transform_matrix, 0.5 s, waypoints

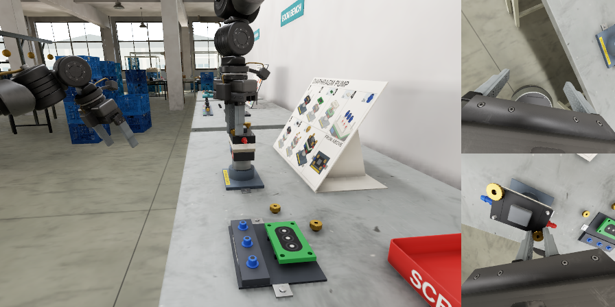R 552 -142 154, 0 0 -100, -25 -97 0, 20. L 426 158 111, 40 -11 -91, -3 -99 11, 110. Base. Camera -7 -512 298, 79 54 -29, 56 -83 -2
right matrix: 0.969 -0.248 0.000 0.552 -0.248 -0.969 0.002 -0.142 0.000 -0.002 -1.000 0.154; gripper: 0.020
left matrix: 0.914 -0.027 0.404 0.426 0.022 -0.993 -0.115 0.158 0.404 0.114 -0.908 0.111; gripper: 0.110
base: 0.000 0.000 0.000

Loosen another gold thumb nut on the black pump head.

right matrix: 0.868 0.497 -0.002 0.552 0.497 -0.868 0.002 -0.142 0.000 -0.003 -1.000 0.154; gripper: 0.000
left matrix: 0.915 -0.027 0.404 0.426 0.022 -0.993 -0.115 0.157 0.404 0.114 -0.908 0.111
